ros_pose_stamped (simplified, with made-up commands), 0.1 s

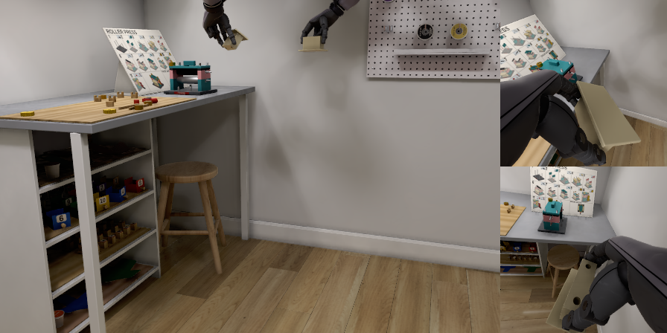R 160 -198 1008, -11 40 -91, 98 21 -3, 78, tips 15 -1 125, 25 92 126, 5 92 126, -12 43 56, -28 40 51. L 161 198 1009, -11 -40 -91, -98 21 3, 81, tips 15 3 125, 25 -96 127, 5 -90 126, -12 -42 56, -28 -40 51. Base. Camera -1344 1135 998, 80 -55 -24, -56 -83 -1
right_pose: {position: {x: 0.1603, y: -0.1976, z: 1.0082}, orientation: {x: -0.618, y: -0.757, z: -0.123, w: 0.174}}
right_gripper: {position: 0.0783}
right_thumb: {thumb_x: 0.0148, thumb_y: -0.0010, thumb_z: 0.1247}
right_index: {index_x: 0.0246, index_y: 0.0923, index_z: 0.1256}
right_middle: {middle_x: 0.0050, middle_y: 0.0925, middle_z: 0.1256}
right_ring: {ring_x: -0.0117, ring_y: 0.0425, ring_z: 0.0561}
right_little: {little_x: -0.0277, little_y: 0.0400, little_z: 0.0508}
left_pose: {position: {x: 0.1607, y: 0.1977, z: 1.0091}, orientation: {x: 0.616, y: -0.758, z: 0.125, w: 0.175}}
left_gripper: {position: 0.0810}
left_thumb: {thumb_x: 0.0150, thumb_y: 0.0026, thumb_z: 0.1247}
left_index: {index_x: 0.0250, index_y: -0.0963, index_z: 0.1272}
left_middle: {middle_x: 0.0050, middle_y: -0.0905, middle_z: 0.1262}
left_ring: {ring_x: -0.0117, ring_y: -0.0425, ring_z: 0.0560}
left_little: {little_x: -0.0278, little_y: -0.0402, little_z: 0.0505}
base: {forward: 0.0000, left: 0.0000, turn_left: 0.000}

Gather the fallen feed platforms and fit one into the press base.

right_pose: {position: {x: 0.1594, y: -0.1975, z: 1.0085}, orientation: {x: -0.618, y: -0.757, z: -0.123, w: 0.174}}
right_gripper: {position: 0.0633}
right_thumb: {thumb_x: 0.0163, thumb_y: 0.0191, thumb_z: 0.1257}
right_index: {index_x: 0.0247, index_y: 0.0786, index_z: 0.1258}
right_middle: {middle_x: 0.0040, middle_y: 0.0807, middle_z: 0.1241}
right_ring: {ring_x: -0.0115, ring_y: 0.0418, ring_z: 0.0557}
right_little: {little_x: -0.0273, little_y: 0.0393, little_z: 0.0513}
left_pose: {position: {x: 0.1599, y: 0.1978, z: 1.0093}, orientation: {x: 0.616, y: -0.758, z: 0.123, w: 0.176}}
left_gripper: {position: 0.0656}
left_thumb: {thumb_x: 0.0155, thumb_y: -0.0152, thumb_z: 0.1264}
left_index: {index_x: 0.0260, index_y: -0.0924, index_z: 0.1282}
left_middle: {middle_x: 0.0040, middle_y: -0.0777, middle_z: 0.1251}
left_ring: {ring_x: -0.0116, ring_y: -0.0425, ring_z: 0.0559}
left_little: {little_x: -0.0274, little_y: -0.0398, little_z: 0.0507}
base: {forward: 0.0544, left: 0.0133, turn_left: 0.081}
